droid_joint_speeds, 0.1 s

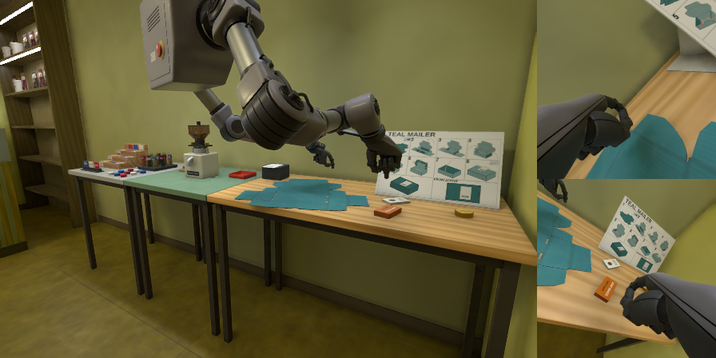R joints -22 44 124 23 -59 25, 395 -405 931, 1 -3 -100, 100 2 1, 0, tips 33 78 95, 26 110 121, 5 40 64, -11 38 59, -27 36 54. L joints 28 -14 64 150 50 -161, 655 52 863, 13 8 -99, -98 -14 -14, 0, tips 33 -78 94, 26 -110 121, 5 -41 64, -11 -37 59, -27 -36 54. Torso joints 692. Base. Camera -325 -857 1110, 57 79 -21, 81 -59 -2

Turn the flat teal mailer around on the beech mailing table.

[0.51, -0.53, -0.67, 0.16, 0.09, -0.89, 1.00, 0.000, 0.000, 0.000, 0.000, 0.000, 0.000, 0.000, 0.000, 0.000, 0.000, 0.000, 0.000, 0.000, 0.000, 0.000, -0.20, 0.20, 0.23, -0.46, -0.37, 0.51, 1.00, 0.000, 0.000, 0.000, 0.000, 0.000, 0.000, 0.000, 0.000, 0.000, 0.000, 0.000, 0.000, 0.000, 0.000, 0.000, -0.001, 0.000, 0.000, 0.00]
